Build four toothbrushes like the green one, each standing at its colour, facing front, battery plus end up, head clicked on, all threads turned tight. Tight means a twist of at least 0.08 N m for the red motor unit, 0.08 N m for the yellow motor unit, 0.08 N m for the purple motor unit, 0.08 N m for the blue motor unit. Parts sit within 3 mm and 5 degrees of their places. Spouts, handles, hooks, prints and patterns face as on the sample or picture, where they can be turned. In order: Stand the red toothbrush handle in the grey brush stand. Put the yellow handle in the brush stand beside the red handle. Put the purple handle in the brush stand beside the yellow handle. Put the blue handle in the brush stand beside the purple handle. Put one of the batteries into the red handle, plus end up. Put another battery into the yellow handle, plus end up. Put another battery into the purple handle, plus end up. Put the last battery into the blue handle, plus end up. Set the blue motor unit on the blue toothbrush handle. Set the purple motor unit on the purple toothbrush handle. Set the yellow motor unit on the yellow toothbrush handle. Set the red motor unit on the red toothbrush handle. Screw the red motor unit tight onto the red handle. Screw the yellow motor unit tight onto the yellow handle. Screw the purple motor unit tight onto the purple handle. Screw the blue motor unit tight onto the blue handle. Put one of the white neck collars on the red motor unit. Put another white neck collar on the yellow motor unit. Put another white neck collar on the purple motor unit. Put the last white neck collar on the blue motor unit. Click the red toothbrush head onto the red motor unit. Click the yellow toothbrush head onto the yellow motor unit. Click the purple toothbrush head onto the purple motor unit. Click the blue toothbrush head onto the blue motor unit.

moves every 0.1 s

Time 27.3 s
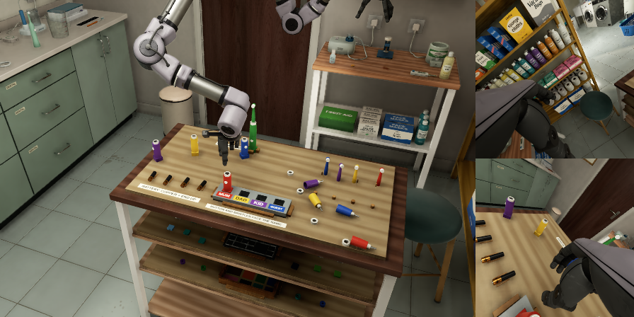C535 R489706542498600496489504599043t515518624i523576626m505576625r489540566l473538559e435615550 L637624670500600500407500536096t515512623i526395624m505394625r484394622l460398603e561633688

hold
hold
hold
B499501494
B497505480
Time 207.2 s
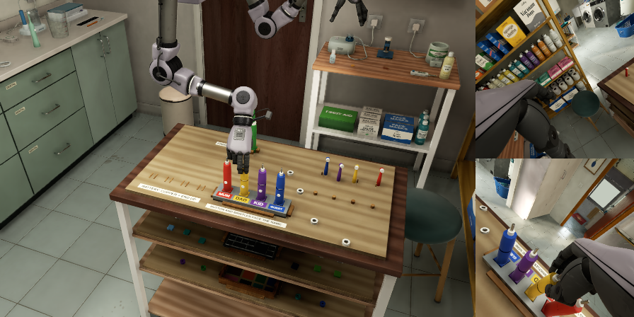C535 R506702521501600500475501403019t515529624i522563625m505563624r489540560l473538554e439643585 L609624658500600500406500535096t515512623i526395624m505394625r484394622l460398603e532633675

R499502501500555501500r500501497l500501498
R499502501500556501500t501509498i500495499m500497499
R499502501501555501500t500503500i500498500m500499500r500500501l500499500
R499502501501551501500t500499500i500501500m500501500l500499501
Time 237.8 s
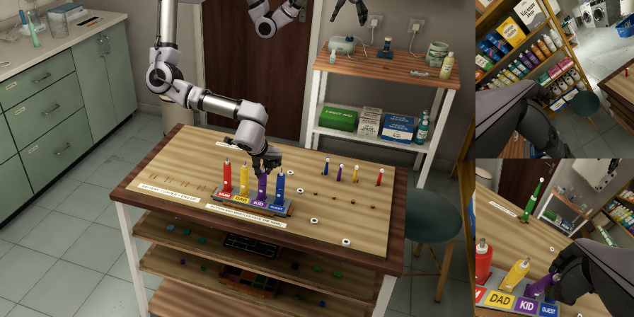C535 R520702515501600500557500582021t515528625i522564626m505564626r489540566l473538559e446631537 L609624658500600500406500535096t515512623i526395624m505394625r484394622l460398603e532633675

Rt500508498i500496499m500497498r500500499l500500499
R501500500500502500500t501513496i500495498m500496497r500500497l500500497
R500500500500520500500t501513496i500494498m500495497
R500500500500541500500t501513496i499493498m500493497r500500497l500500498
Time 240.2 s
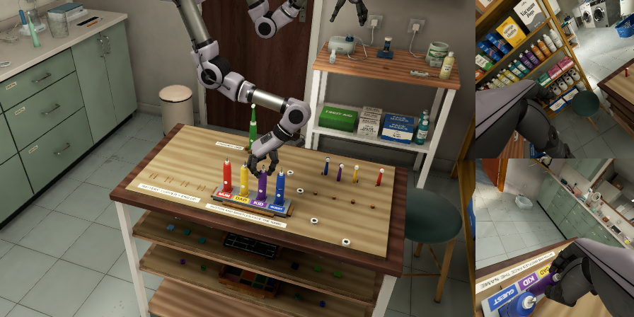C535 R521702514501600500401501489022t514528624i522565625m505565625r488542556l472539551e482637564 L609624658500600500406500535096t515512623i526395624m505394625r484394622l460398603e532633675

R499500501i500501500m500501500
Rt500498500i500503500m500503500
Rt500495500i501505500m500506500r500499502l500499502
R500500500500486500500m500505500r500499505l500499504
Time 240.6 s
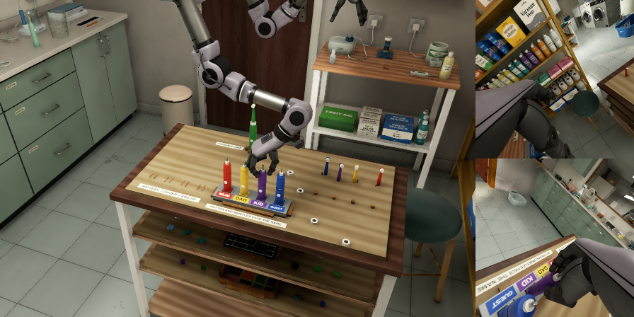C535 R521702515500600500400500492028t514525624i522568625m505568626r488541557l473539551e483637564 L609624658500600500406500535096t515512623i526395624m505394625r484394622l460398603e532633675

R500501500500465500500t501497500i500503500r500499505l500498505
R499501502500450500500r500499506l500499505
R499501502499445500500l500500504
R500500501499444500500r500500503l500500503
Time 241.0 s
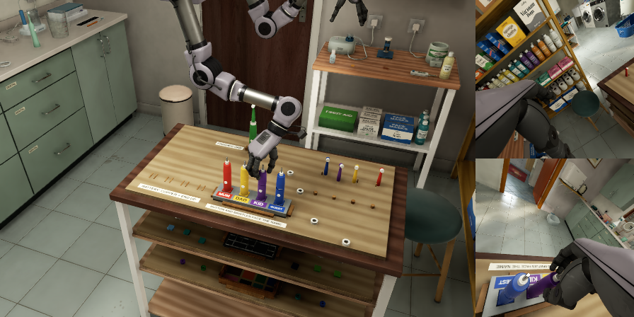C535 R521703515500600501422501437034t515523624i523571625m505571626r489540564l473537557e472642573 L609624658500600500406500535096t515512623i526395624m505394625r484394622l460398603e532633675

R500500501499444500500
R500499500499444500500r500500501l500500501
R499499501499444499500
R499499500499444499500
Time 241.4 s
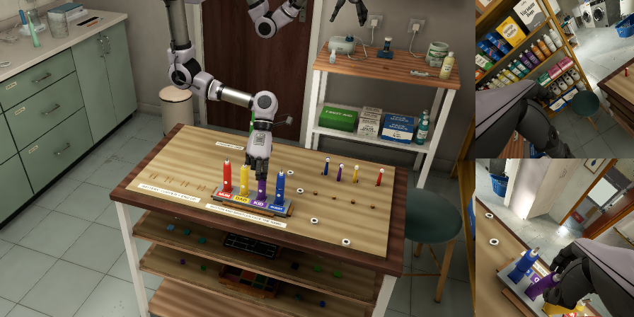C535 R521703515499600501490501400034t515522624i523571625m505571626r489540566l473537559e453644580 L609624658500600500406500535096t515512623i526395624m505394625r484394622l460398603e532633675

R498500500499444499500
R499500500500444499500
R499499500500443499500
R500498500500444499500
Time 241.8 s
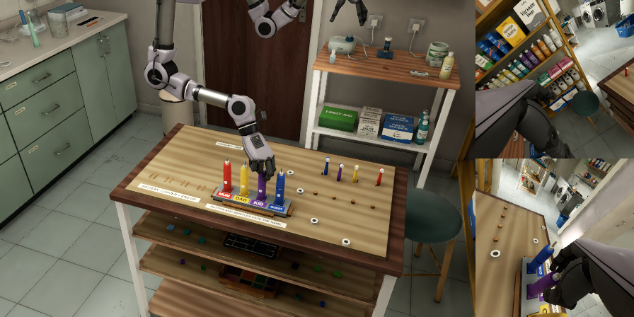C535 R520703515499600500564501423034t515522624i523571625m505571626r489540566l473537559e435642572 L609624658500600500406500535096t515512623i526395624m505394625r484394622l460398603e532633675

R500499500500445499500
R500499500500444499500
R500499499500443499500
R500499499501445499500
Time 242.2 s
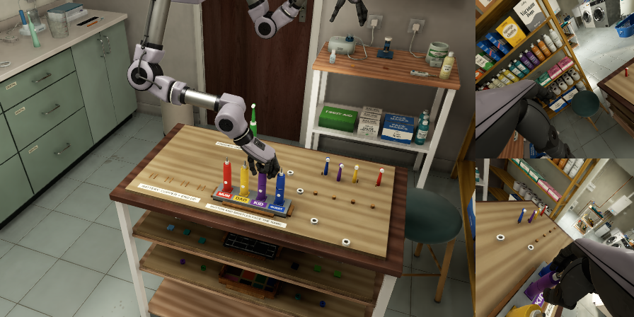C535 R520703515499600499600501491034t515522624i523571625m505571626r489540566l473537559e427635553 L608624658500600500406500535096t515512623i526395624m505394625r484394622l460398603e532633675

R500499499501445500500m500499500
R501499499501444500500t500504500i500496500m500496500
R501499499501443500500t500507500i499493500m500492500
R501498500502456499500t500510500i499490500m500494500
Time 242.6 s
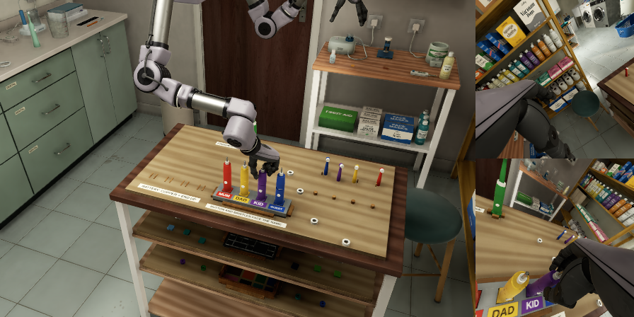C535 R520703514500600499577501564027t515526624i522567625m505567626r489540566l473537559e439631539 L609624658500600500406500535096t515512623i526395624m505394625r484394622l460398603e532633675

R501498501502478500500t500504500i500495500m500494500
Rt500501499i500499499m500499499
Rt500506498i500497498m500497498r500500499l500500499
Rt501511497i500495498m500496498r500500497l500500497
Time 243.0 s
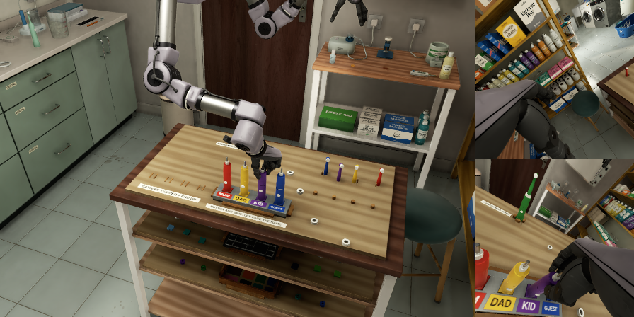C535 R520703515500600500564500577021t515528624i522565625m505563625r489540566l473537559e444632537 L609624658500600500406500535096t515512623i526395624m505394625r484394622l460398603e532633675

R500500500500512500500t501513496i499493498m500495498
R499500500500532500500t501513496m500495498r500500497l500500497
R498500500500546500500t501514496i499492498m500494498r500500497l500500498
R499500501500550499500t502515495i499491497m500493497l500500498
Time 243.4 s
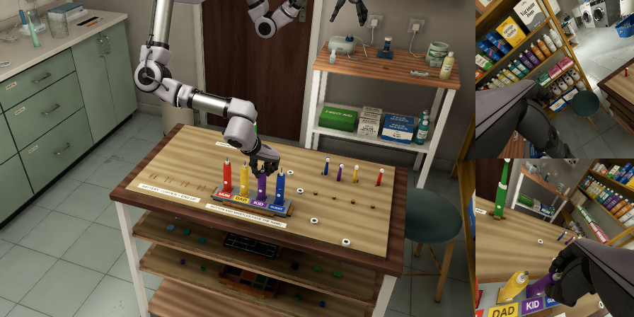C535 R520703515499600500587501549019t514530624i522564625m505563625r489540562l473538555e435631540 L608624658500600500406500535096t515512623i526395624m505394625r484394622l460398603e532633675

R500500501500551499500t503518495i499490498m500492497r500500497l500500498
R500499501499550499500t503519494i499490497l500501498
R500499501499551500500r500501497l500501498
R501500502499551500500l500501498
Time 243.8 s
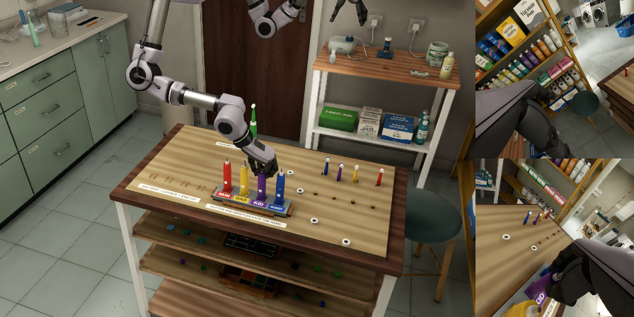C535 R520703515499600501598501481019t514530624i522564625m505563625r489540558l473538553e427636555 L609624658500600500406500535096t515512623i526395624m505394625r484394622l460398603e532633675

R501500501499552500500
R501500501499551500500r500501499l500501499
R501499500499550500500
R501499500499551500500
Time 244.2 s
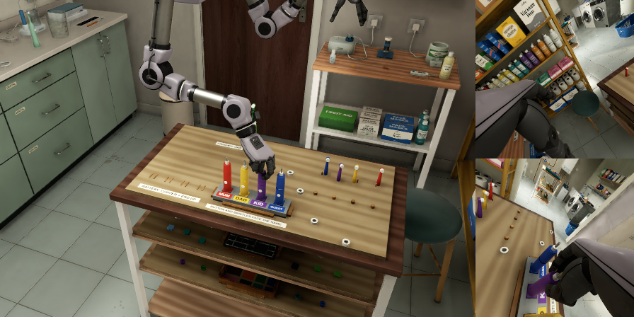C535 R520703515500600501562501422019t514530624i522564625m505563625r488542557l472539551e434642572 L609624658500600500406500535096t515512623i526395624m505394625r484394622l460398603e532633675

R501500500499552500500r500501499l500501499
R501500500499552500500
R501499500499546501500
R501499500500536501500
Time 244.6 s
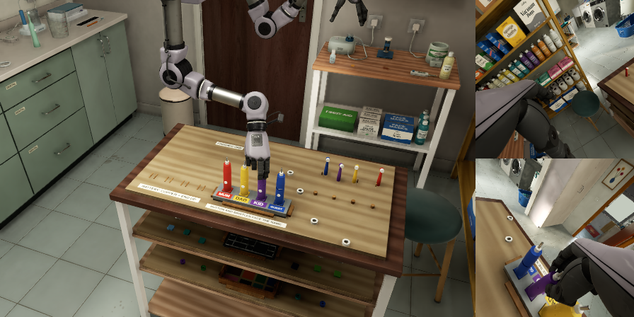C535 R520703515500600500497500400019t514530624i522564625m505563625r488543556l472540550e450644580 L609624658500600500406500535096t515512623i526395624m505394625r484394622l460398603e532633675

R501499500500529501500
R501500500500527501500
R501500500500527500500
R500499499500527500500
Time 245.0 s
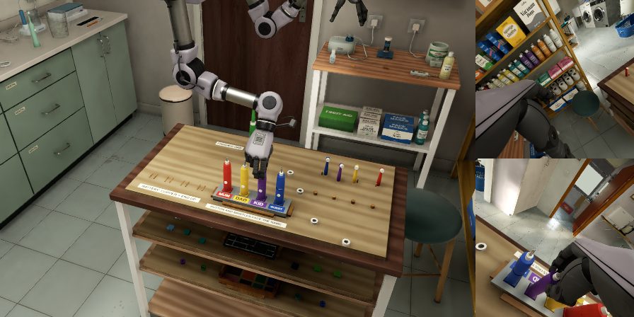C535 R521703515500600500459500409019t514530624i522564625m505563625r488543556l472540550e461644579 L609624658500600500406500535096t515512623i526395624m505394625r484394622l460398603e532633675

R500499499500527501500
R500500500500527501500t504518494
R501500500500527500500
R500500500500527500500t505516495i499491497
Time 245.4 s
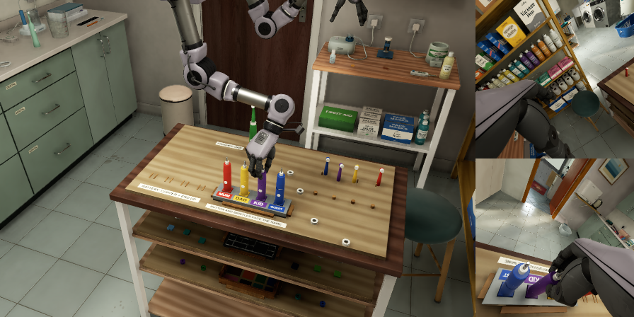C535 R521703515500600500427500431019t513530624i522564625m505563625r488543556l472540550e470642575 L609624658500600500406500535096t515512623i526395624m505394625r484394622l460398603e532633675

R500499499500522500500t506519494i499490497
R500499499501516500500
R500500499501510500500
R500500500500509500500t507519494
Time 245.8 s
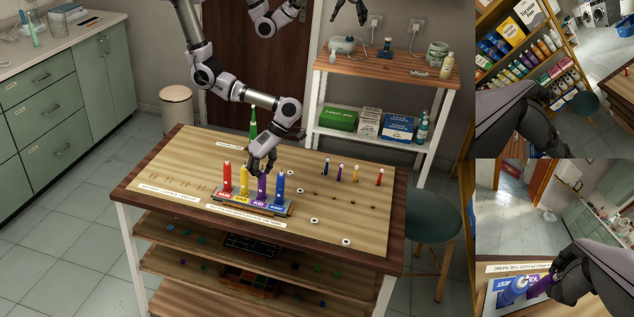C535 R521703515500600500413500451018t513530624i522563625m505563625r488543556l472540550e475641571 L609624658500600500406500535096t515512623i526395624m505394625r484394622l460398603e532633675

R500500500500498500500
hold
hold
hold
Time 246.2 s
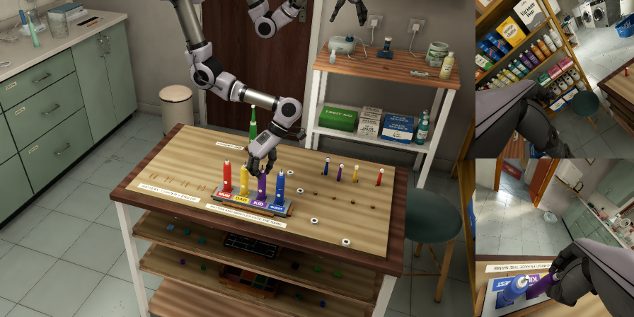C535 R521703515500600500414500449019t514530624i522563625m505563625r488543556l472540550e475641571 L609624658500600500406500535096t515512623i526395624m505394625r484394622l460398603e532633675

hold
R500499500t504513496i499494498m500495498
Rt501503500i500498500m500499500
R500499500t500499500i500501500m500501500
hold
Rt501500500i500501500m500501500
Rt501500500i500501500m500501500
Rt500497500i500504500m500504500
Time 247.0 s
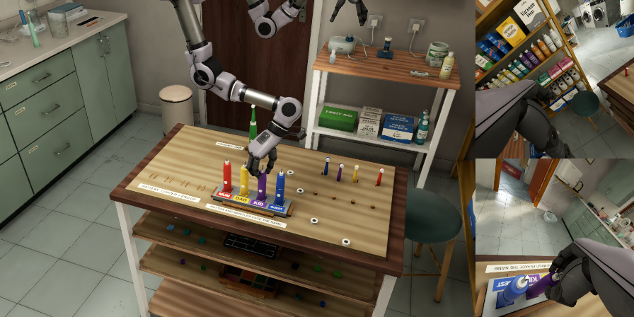C535 R521703515500600500414500449023t514527624i522566625m505565625r488543556l472540550e475641571 L609624658500600500406500535096t515512623i526395624m505394625r484394622l460398603e532633675

Rt500493500i501507500m500508500r500499504l500499503
Rt501492500i501508500m500508500r500498506l501498505
Rt501495500r500497507l501498506
Rr500499505l500499505
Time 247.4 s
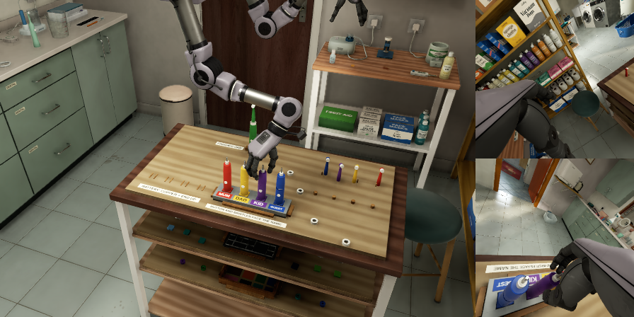C535 R521703515500600500414500449039t515520624i523574625m505574625r489540563l473538556e475641571 L609624658500600500406500535096t515512623i526395624m505394625r484394622l460398603e532633675

R500498500m500501500r500500504l500499504
R500491500
R500482500
R500474500r500500501
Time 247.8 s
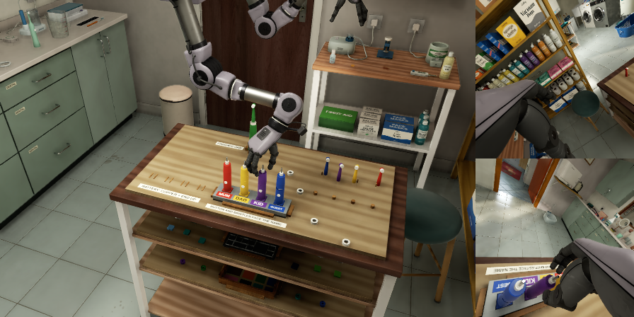C535 R521698515500600500414500449040t515519624i523574625m505574625r489540565l473537559e474641571 L609624658500600500406500535096t515512623i526395624m505394625r484394622l460398603e532633675

R500472500500499500500
R501480499500493500500
R503491499500486501500
R505499499500482501500
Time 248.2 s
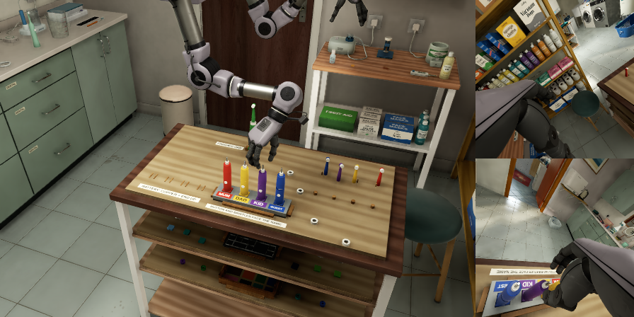C535 R521691515500600500421500439040t515519624i523574625m505574625r489540566l473537559e473642572 L609624658500600500406500535096t515512623i526395624m505394625r484394622l460398603e532633675

R507500498500481500500
R507500497500480500500
R508500497500481500500
R509500497500481500500
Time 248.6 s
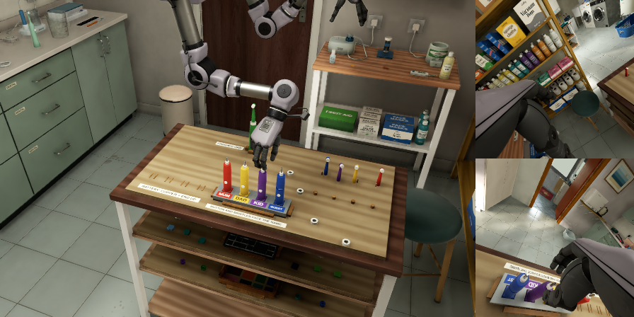C535 R525691513500600501440500420040t515519624i523574625m505574625r489540566l473537559e470642575 L609624658500600500406500535096t515512623i526395624m505394625r484394622l460398603e532633675

R508500497499481499500
R507500498499481499500
R507500498500481500500
R508500498500481500500
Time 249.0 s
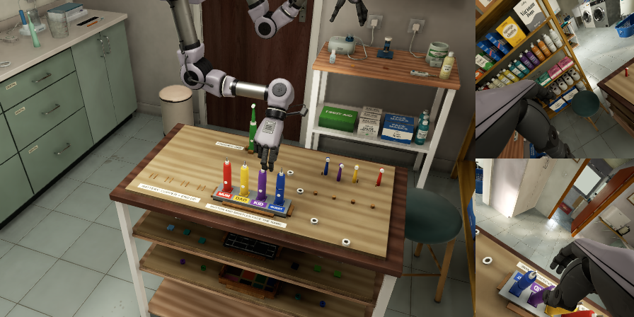C535 R528691512499600500465500406040t515519624i523574625m505574625r489540566l473537559e466643577 L609624658500600500406500535096t515512623i526395624m505394625r484394622l460398603e532633675

R508499497500481500500
R507499497500482500500
R507498497500481500500
R507498498500481499500
